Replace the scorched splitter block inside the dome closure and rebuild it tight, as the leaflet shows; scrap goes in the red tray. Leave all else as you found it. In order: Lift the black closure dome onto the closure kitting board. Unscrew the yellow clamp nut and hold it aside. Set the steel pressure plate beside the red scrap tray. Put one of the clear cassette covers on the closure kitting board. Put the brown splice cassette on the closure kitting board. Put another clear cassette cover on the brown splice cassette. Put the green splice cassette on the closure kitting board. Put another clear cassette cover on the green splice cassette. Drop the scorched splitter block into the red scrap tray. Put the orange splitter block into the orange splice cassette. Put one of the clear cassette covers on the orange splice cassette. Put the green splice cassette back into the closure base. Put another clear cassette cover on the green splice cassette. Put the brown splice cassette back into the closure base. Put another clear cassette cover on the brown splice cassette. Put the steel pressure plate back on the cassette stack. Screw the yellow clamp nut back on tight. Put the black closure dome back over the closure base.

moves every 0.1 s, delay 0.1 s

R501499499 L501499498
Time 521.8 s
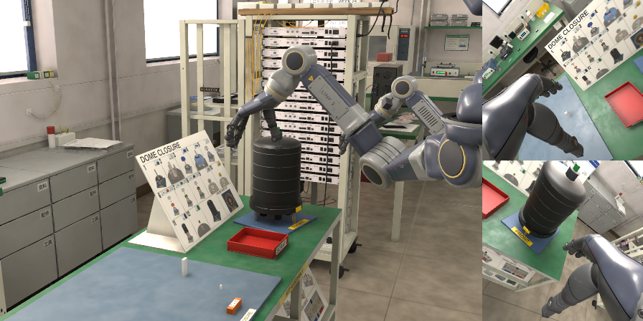C514 R594588641500600500411500546096t515488623i521606624m504606625r487607622l472604602e668591610 L510564565500600500589500455096t515512623i521394624m504394625r487393622l472396602e582567530

R501498499 L501498498
R500493498e499494500 L500493498e499494500
R500487498e499488500 L500488499e499488500
R501482498e500483500 L500483498e500483500
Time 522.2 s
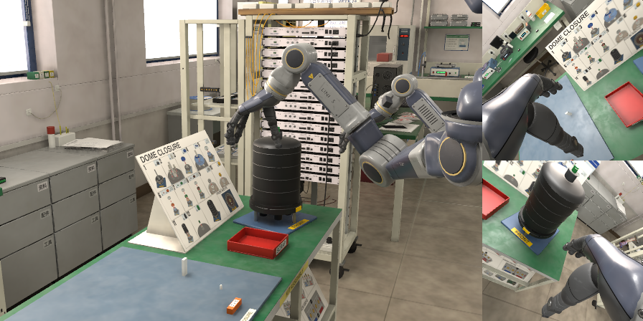C514 R594585641500600500411500546096t515488623i521606624m504606625r487607622l472604602e668589610 L510561565500600500589500455096t515512623i521394624m504394625r487393622l472396602e582565530

R501478498e500480501 L501478498e499479500
R501474499e499476503 L501473498e498475501
R500476499e499478502 L501476498e499477500
R500478498e499479501 L501479499e499479500
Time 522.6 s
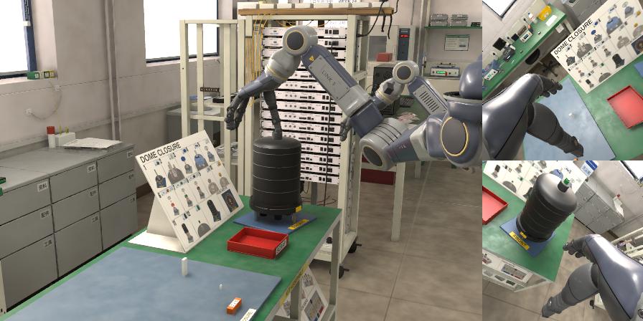C514 R594575641500600500411500546096t515488623i521606624m504606625r487607622l472604602e668579610 L510551565500600500589500455096t515512623i521394624m504394625r487393622l472396602e581555530

R500479498e499480501 L500479499e499480500
R500480499e499481500 L500480498e500481500
R500480499e499480500 L501480498e500480500
R501479498e500480500 L501480498e500480500
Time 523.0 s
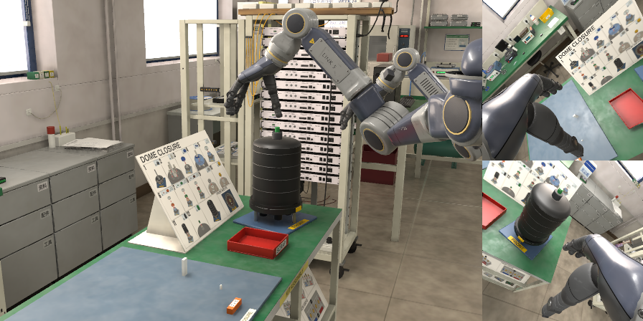C514 R594566642500600500411500546096t515488623i521606624m504606625r487607622l472604602e667570611 L510542565500600500589500455096t515512623i521394624m504394625r487393622l472396602e581546530

R501480498e500481500 L501481498e500481500
R501479498e499481500 L501480498e500481500
R500479499e499480500 L501479499e499480500
R500480499e500480500 L500480499e499480500
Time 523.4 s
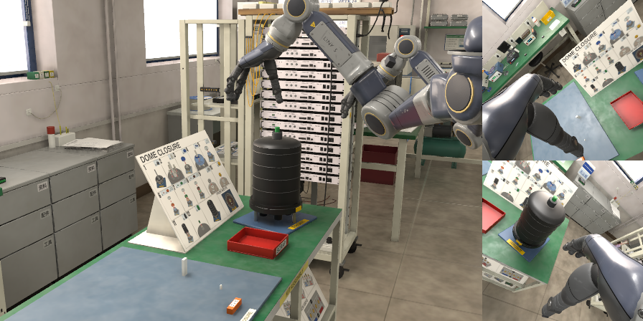C514 R594557641500600500411500546096t515488623i521606624m504606625r487607622l472604602e667561611 L510533565500600500589500455096t515512623i521394624m504394625r487393622l472396602e581537530

R501481498e500481500 L500481498e500481500
R501480498e500481500 L501481498e500481500
R500480498e499481500 L501480498e500481500
R500480498e499481500 L501480498e500480500
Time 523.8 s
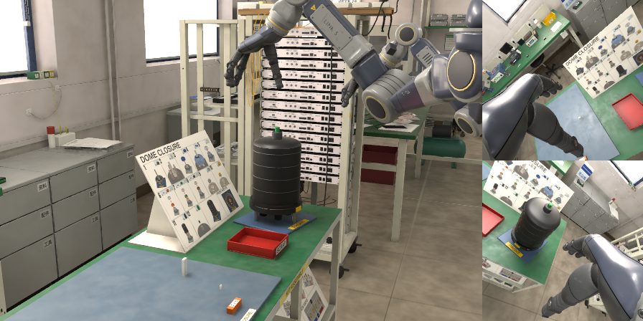C514 R594549641500600500411500546096t515488623i521606624m504606625r487607622l472604602e668552611 L510525565500600500589500455096t515512623i521394624m504394625r487393622l472396602e582528530

R501481498e500481499 L500481498e500481500
R501484499e501483498 L500484498e500483499
R501489499e500488497 L501490498e501488499
R501494498e500494499 L501495498
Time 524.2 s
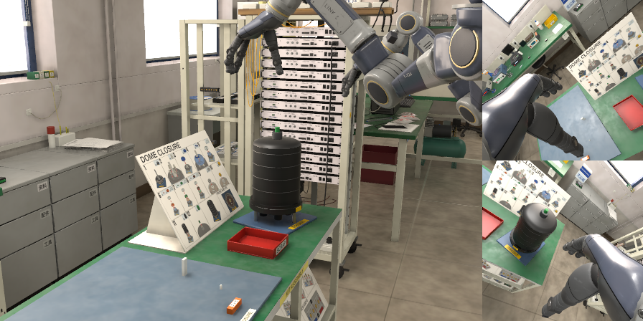C514 R594542642500600500411500545096t515488623i521606624m504606625r487607622l472604602e668545610 L510518565500600500589500455096t515512623i521394624m504394625r487393622l472396602e582521530

R500498498
hold
hold
hold
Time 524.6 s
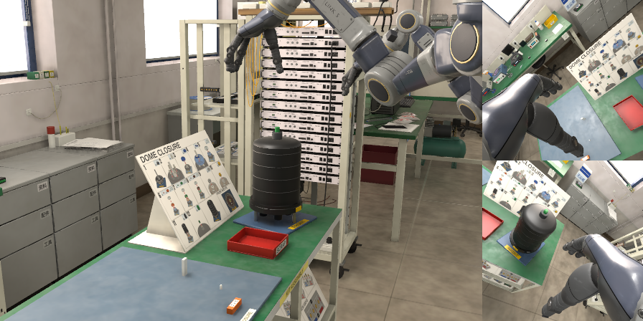C514 R594542642500600500411500546096t515488623i521606624m504606625r487607622l472604602e668545610 L510518565500600500589500455096t515512623i521394624m504394625r487393622l472396602e582521530

hold
B504496500
B511488500
R500500501 B519479501
B526471501
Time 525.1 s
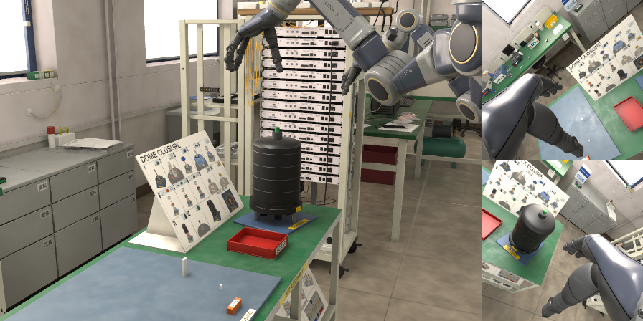C514 R593541644500600500411500546096t515488623i521606624m504606625r487607622l472604602e666545616 L509517568500600500589500455096t515512623i521394624m504394625r487393622l472396602e580521536

B533464501
B538458502
B541455502
B542454502
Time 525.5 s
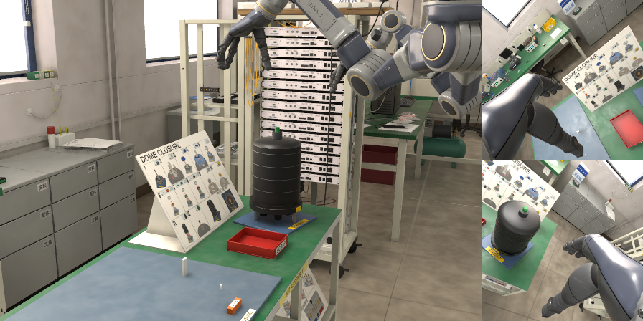C514 R586542668500600500411500545096t515488623i521606624m504606625r487607622l472604602e659545640 L502518591500600500589500455096t515512623i521394624m504394625r487393622l472396602e574521559

B542454502
B540456502
B537460501
B532466501
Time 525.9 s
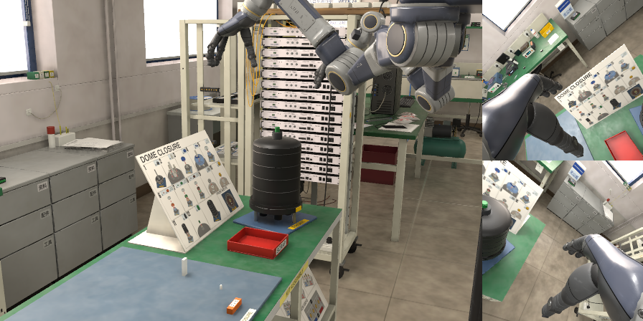C514 R578542694500600500410500545096t515488623i521606624m504606625r487607622l472604602e651545665 L495518617500600500590500456096t515512623i521394624m504394625r487393622l472396602e566521584

B525473501
B518480501
B510489500
hold
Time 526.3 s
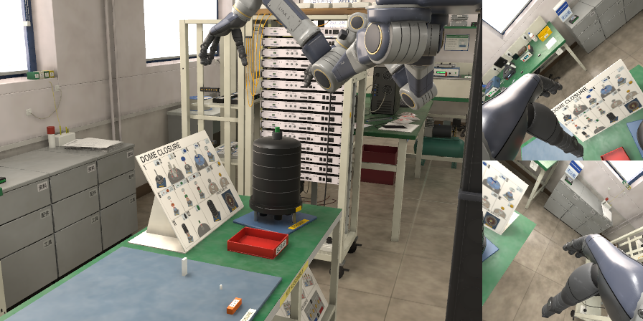C514 R573542708500600499410501544096t515488623i521606624m504606625r487607622l472604602e648545677 L490518631500600500590500456096t515512623i521394624m504394625r487393622l472396602e563521596

hold
hold
hold
hold
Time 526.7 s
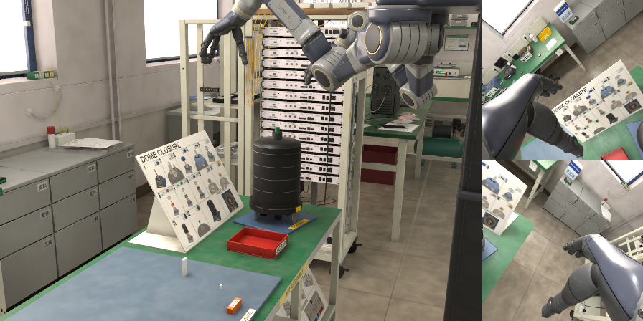C514 R574541707500600500410500544096t515488623i521606624m504606625r487607622l472604602e648545677 L491517629500600500590500456096t515512623i521394624m504394625r487393622l472396602e563521596

hold
hold
hold
hold
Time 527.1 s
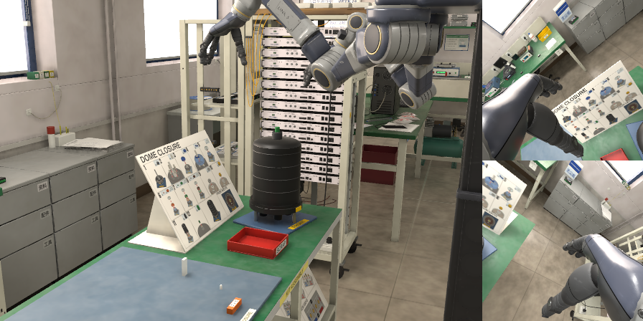C514 R573542708500600499410500544096t515488623i521606624m504606625r487607622l472604602e647545677 L490518631500600500590500456096t515512623i521394624m504394625r487393622l472396602e563521596

hold
hold
L500497500501500501500
L499492502502500502500e496499499
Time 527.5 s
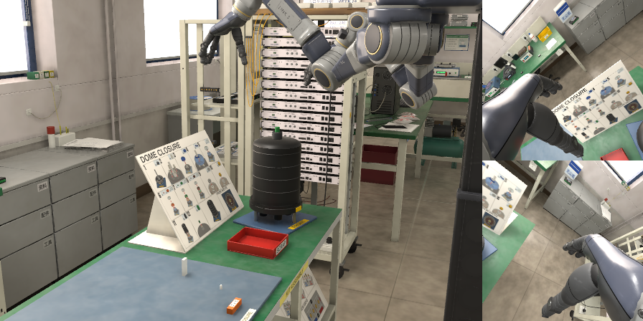C514 R573542708500600500410500544096t515488623i521606624m504606625r487607622l472604602e648545677 L491518631500600500590500456096t515512623i521394624m504394625r487393622l472396602e563521596

L499487503504500503500e493500498
L499482503505500504500e492499498
L500477505507501506500e490498498
L501472507508502507500e487499496
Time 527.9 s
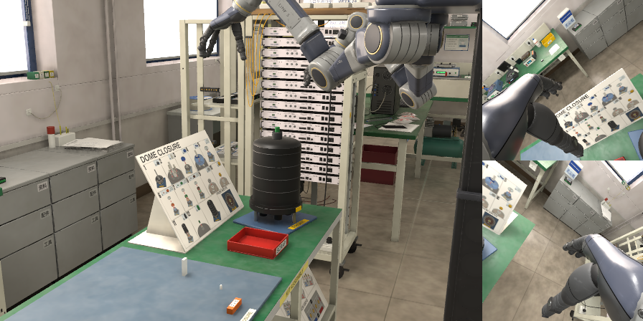C514 R573542708500600500410500544096t515488623i521606624m504606625r487607622l472604602e647545677 L490511633494600506589508456096t515512623i521394624m504394625r487393622l472396602e559521595

L503469509508502507500e485499495
L505467511509503508500e483499494
L508466513510504509500e483500493
L512465514509505509500e482499492
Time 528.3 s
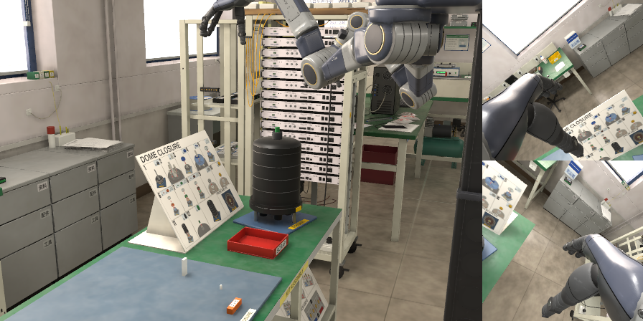C514 R573542708500600500410500544096t515488623i521606624m504606625r487607622l472604602e648545677 L491497639483597519585524454096t515512623i521394624m504394625r487393622l472396602e552520593

L518467514508507509500e480498491
L522471516508509509500e479498490
L526476517506509508500e478498488
L530483518504510507500e478497487
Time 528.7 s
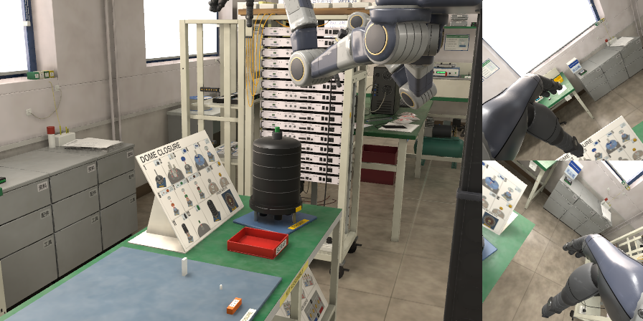C514 R573542708500600500410500544096t515488623i521606624m504606625r487607622l472604602e647545677 L499483647473590533575542449096t515512623i521394624m504394625r487393622l472396602e543519588

L533493519502511506500e478497486
L535502518500512505500e478496485
L535512516497512503500e478496483
L532521515496510501500e479495483
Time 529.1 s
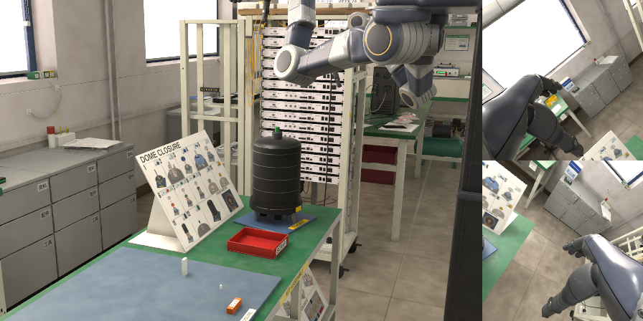C514 R573542708500600500410500544096t515488623i521606624m504606625r487607622l472604602e647545677 L513482656470587538562548438096t515512623i521394624m504394625r487393622l472396602e533517582

L527528514496508500500e480495483
L523534512495506498500e481493483
L519541508494505496500e482494482
L516546504493504495500e484496482
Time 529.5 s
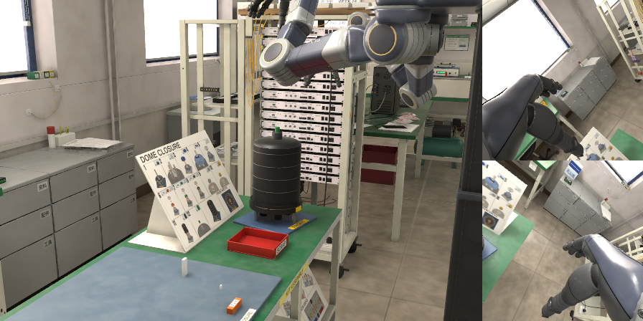C514 R573542708500600500410500544096t515488623i521606624m504606625r487607622l472604602e647545677 L525496663475591534555542428096t515512623i521394624m504394625r487393622l472396602e525515574

L512549499492502494500e486493484
L509551495491500493500e487494484
L506551491491499492500e488495484
L503548488491498492500e490494486
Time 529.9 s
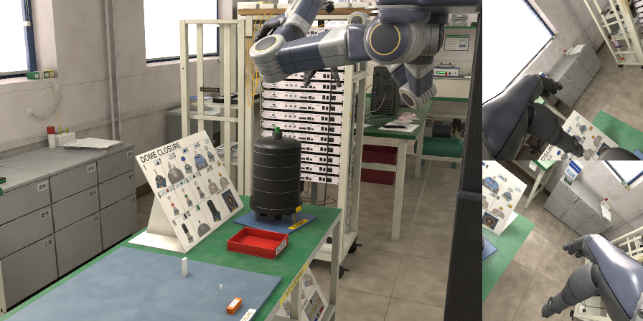C514 R573542708500600500410500544096t515488623i521606624m504606625r487607622l472604602e648545677 L530519662484596522556527422096t515512623i521394624m504394625r487393622l472396602e519512567

L501545485491497493500e491494487
L500541484491496493500e493496489
L499536484492496494500e494497490
L499530484494496495500e495495492
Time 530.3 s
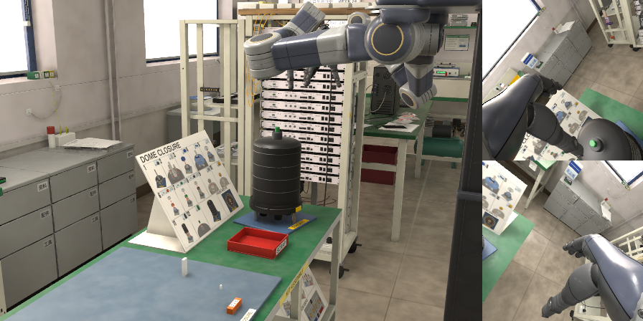C514 R573542708500600500410500544096t515488623i521606624m504606625r487607622l472604602e648545677 L530539656494599508563510423096t515512623i521394624m504394625r487393622l472396602e515510561

L499524486495497496500e496497493
L499517489496498497500e497497495
L499512492497498498500e498500496
L500505495e499500498
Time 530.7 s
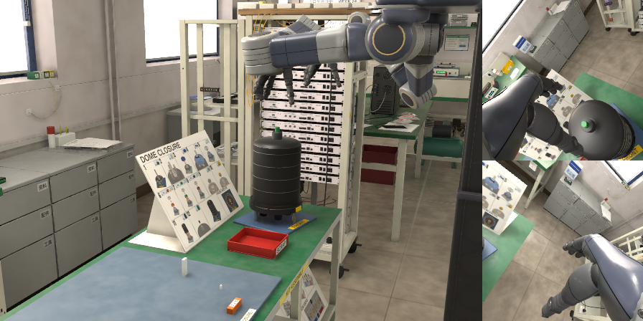C514 R573542708500600500410500544096t515488623i521606624m504606625r487607622l472604602e648545677 L530549650499600501566501425096t515512623i521394624m504394625r487393622l472396602e514509559

hold
hold
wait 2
L501499498
L501498497
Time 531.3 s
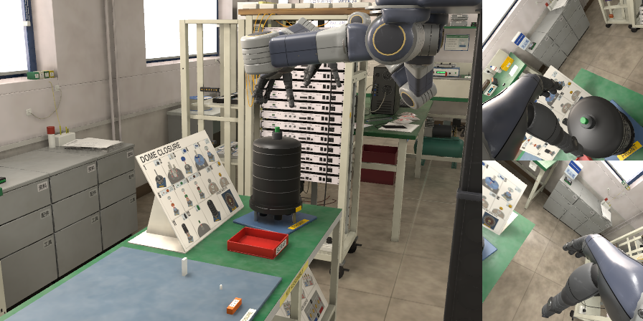C514 R573542708500600500410500544096t515488623i521606624m504606625r487607622l472604602e648545677 L530550650500600500567500425096t515512623i521394624m504394625r487393622l472396602e514509559

hold
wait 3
Li501500500r500505501
Lm501500500r500528499l501515506
Li502500500m502500500r501560477l505546502
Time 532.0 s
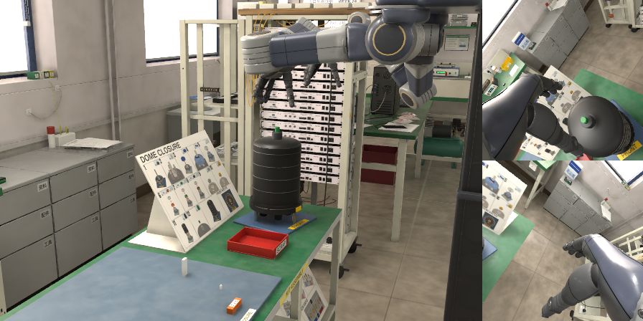C514 R573542708500600500410500544096t515488623i521606624m504606625r487607622l472604602e648545677 L530550650499600500567500425096t515512623i522395624m504394625r488397622l472396603e513509559

Lr502557452l507562477
Lr505530449l506544454
Ll504516459
Lr500500490l501501482
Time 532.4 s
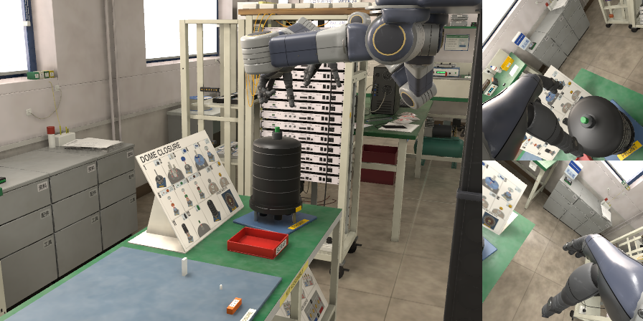C514 R573542708500600500410500544096t515488623i521606624m504606625r487607622l472604602e648545677 L530550649499600500567500425096t515512623i523394624m506394625r490460571l478462571e513509559

hold
L501503498500500499500t500494501i500510501m500507500r500500499l500499497
L501511498t500488501i500515501m500512500l500499497
L501520498t500488501i501513500m500512500
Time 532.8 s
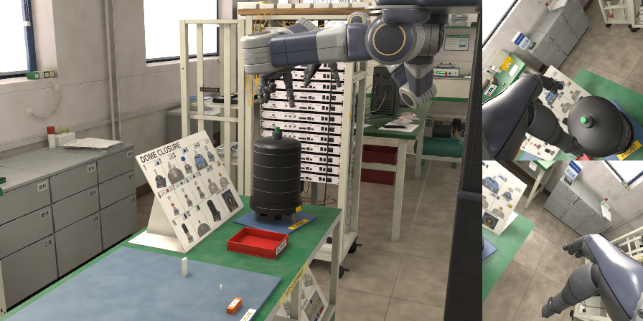C514 R573542708500600500410500544096t515488623i521606624m504606625r487607622l472604602e648545677 L530551649500600500567500425094t515508624i523402625m506398625r490460566l478461561e514510558

L501528498t500487500i501511500m500512500
L501531497t500488500i500512500m500512500e501514496
L501530497t500488500i500511500m500512500
L501528498t500495500i500505500m500510500
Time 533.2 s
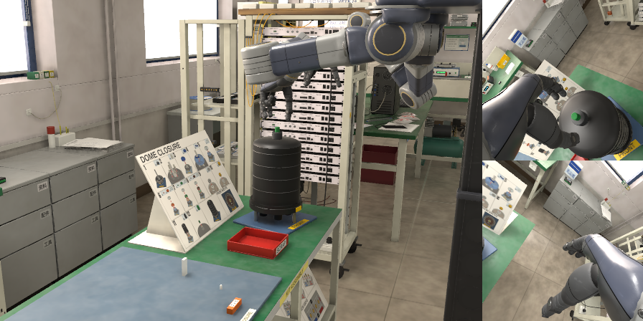C514 R573542708500600500410500544096t515488623i521606624m504606625r487607622l472604602e648545677 L530564649501600500567499425060t515492624i524418625m506415625r490460566l478461560e514517557

L501524498t500496500i500503500m500505500
L501518498t500497500m500503500
L501513498t500496500i500501500
L501509498t500495500i500503500m500504500r500500499
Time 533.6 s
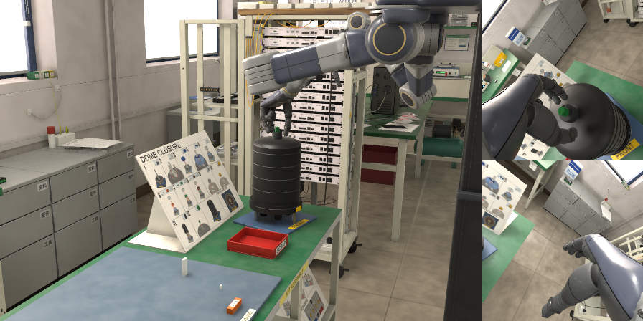C514 R573542708500600500410500544096t515488623i521606624m504606625r487607622l472604602e648545677 L531574649500600500567500425049t515486624i524423625m506422625r490460566l478461560e515522556

Lt500499500i500501500m501500500r500500499
L500500499i500499500r500500501
Lt500501500r500500501
Li500499500
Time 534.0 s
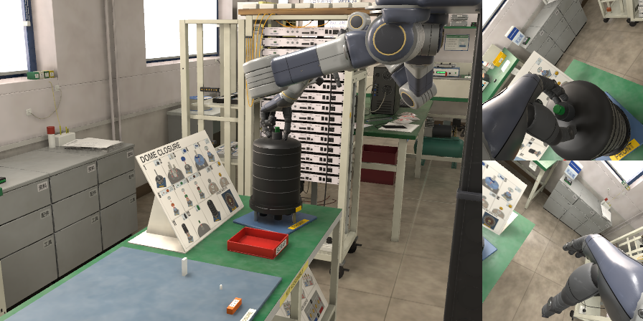C514 R573542708500600500410500544096t515488623i521606624m504606625r487607622l472604602e648545677 L530576649500600500567500426046t515484624i524423625m507423625r490460566l478461560e516523556

Lt500495500i500505500m500505500
hold
Lt500495500i500505500m500505500
Lt500496500i500505500m500505500
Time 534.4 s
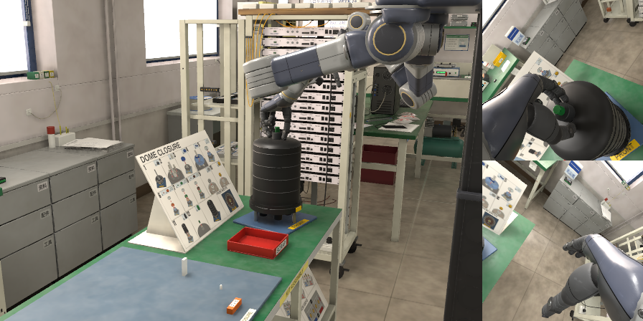C514 R573542708500600500410500544096t515488623i521606624m504606625r487607622l472604602e648545677 L531575649500600500567500425037t515479624i524428625m507427625r490460566l478461560e516523556

Lt500496500i500505500m500505500
Lt500496500i500505500m500505500
Lt500496500i500505500m500505500
Lt500495500i500501500m500501500
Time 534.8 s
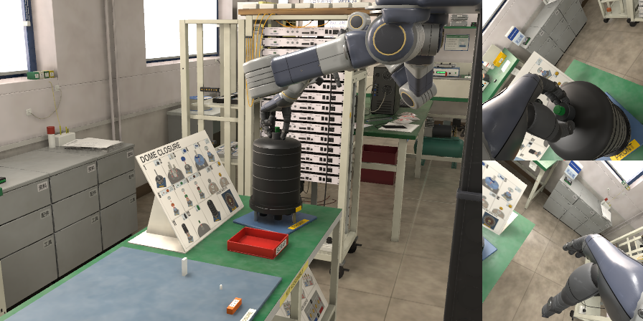C514 R573542708500600500410500544096t515488623i521606624m504606625r487607622l472604602e648545677 L530575649500600500567500425028t515475625i524433626m507432626r490460566l478461560e516522556

Lt500496499i500503499m499503499
Lt501480494i498510497m499510496r500500498l501500498
Lt503466486i497518494m499518492r500500497
Lt504461482i497522492m499521490r500500497l501500497
Lm499520491r500500497
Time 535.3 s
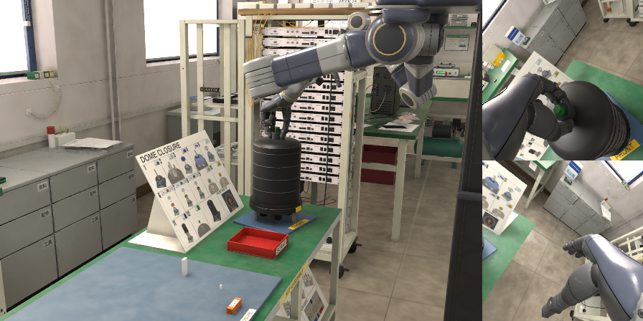C514 R573542708500600500410500544096t515488623i521606624m504606625r487607622l472604602e648545677 L531575649500600500567500425024t515472624i523434625m506433625r490460564l479461558e516523556

Li497522492m499521491r500500497l501500497
Lt504462482r500500497
L500496498r500500497l500500498e499495501
L500494498m501520491r500500497l500500498
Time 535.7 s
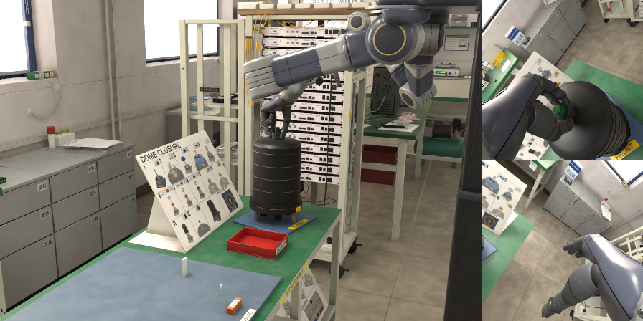C514 R573542708500600500410500544096t515488623i521606624m504606625r487607622l472604602e648545677 L531575649500600500567500426022t516472624i524434625m504434625r490460561l479461555e515522556

L500492498
L500490498r500499498l500499498
L501488499
L501487498
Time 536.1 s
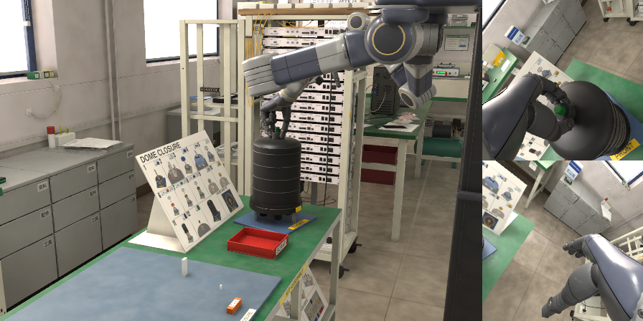C514 R573542708500600500410500544096t515488623i521606624m504606625r487607622l472604602e648545677 L530574649500600500567500426023t516472624i524434625m506434625r490460558l479460552e515521556

L502493497t503462482r499499499l500499499
L501494499
hold
Lr500498499l500499500
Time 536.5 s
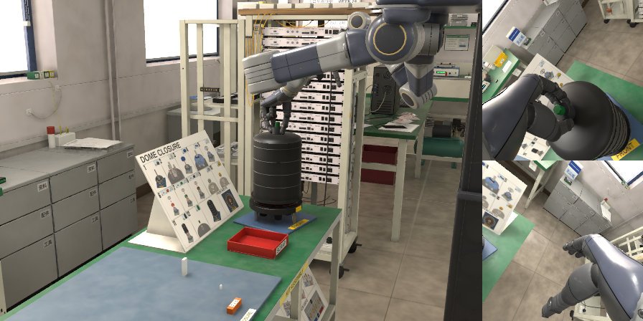C514 R573542708500600500410500544096t515488623i521606624m504606625r487607622l472604602e648545677 L531571649500600500567500425023t515472624i524435625m506434625r490459557l478459551e515520557

L500498498
hold
hold
L501489498
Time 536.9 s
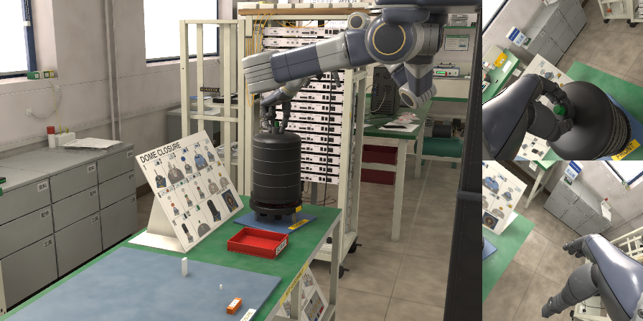C514 R573542708500600500410500544096t515488623i521606624m504606625r487607622l472604602e648545677 L530571649500600500567500425023t514472624i524435625m506434626r490457556l478458551e515520556

L501480499t504466485i497520492m499519491
L501472499t504469487i497518493m500517492e497484503
L501466498t504471489i497517494m500516493
L500459498t503472490i497516495m500515494
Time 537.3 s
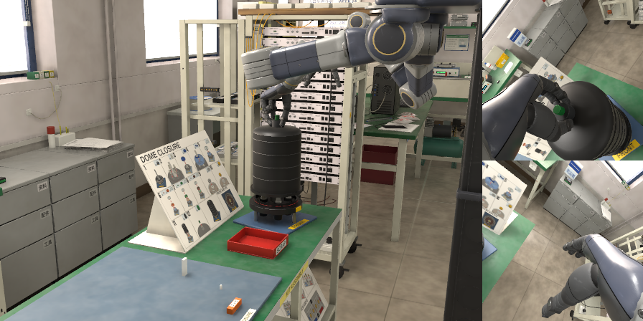C514 R573542708500600500410500544096t515488623i521606624m504606625r487607622l472604602e648545677 L530562649500600500567500425023t514472624i524435625m506434625r490457556l478458551e514514557

L501455498t503473490i497515495m499514494
L501453498i497514495e499475505
L501453498t503474491e500475505
L501453499m500513494e501475506
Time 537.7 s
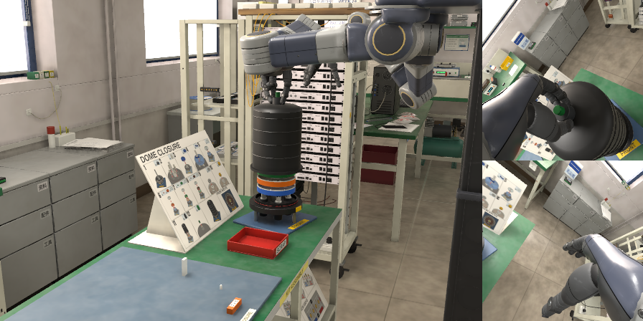C514 R573542708500600500410500544096t515488623i521606624m504606625r487607622l472604602e648545677 L530543649500600500567500425023t514473624i524435625m505434625r490457556l478458551e513504559

L500455496t503475491e501478503
L495462483500498500500i498514496m501513495e496482491
L489472468500495500500m501512495e491488479
L484484456500494500500i498513496e487497467
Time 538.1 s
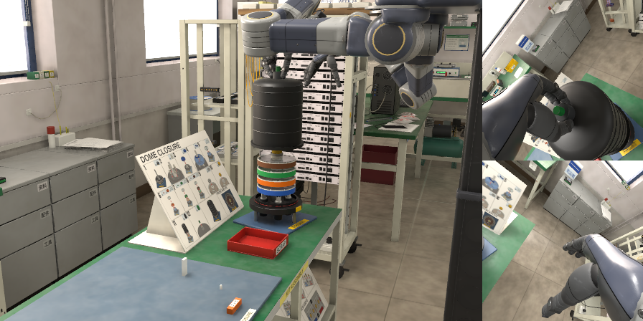C514 R574542708500600500410500544096t515488623i521606624m504606625r487607622l472604602e648545677 L529526645500600500568500427023t514473624i524435625m506434625r490457556l478458551e511497555

L481493449500493500500e487501461
L481499447500493500500e488504455
L481503448500493500500e491508454
L480506449499492499500e494512454
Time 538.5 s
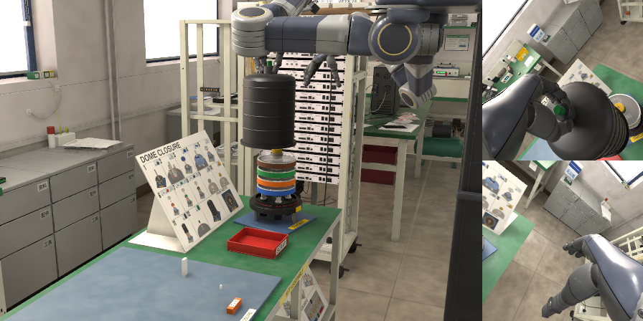C514 R573542708500600500410500544096t515488623i521606624m504606625r487607622l472604602e648545677 L520524623500600501575501434024t514473624i524435626m507434625r490457556l478458551e506499535

L480510450499492499500e498514452
L479514451499493500500t504475492e502516452
L478516452500493500500e506519449
L478519453500493500500e511520451
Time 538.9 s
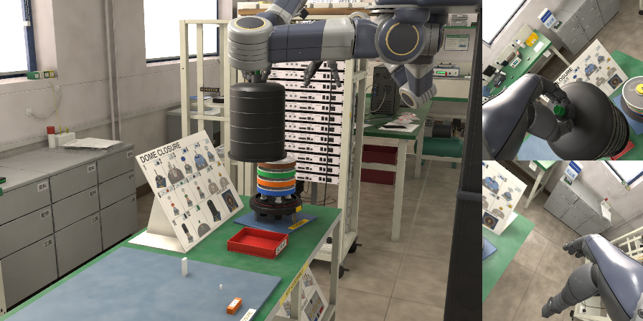C514 R573542708500600500410500544096t515488623i521606624m504606625r487607622l472604602e648545677 L510529602501600500583500444024t515473624i524435626m507434625r490457556l478458551e507506513

L478520454499493500500e514519451
L479520454499493500500e519519453
L479520454500493500500e524520455
L479520455500493500500e527519458
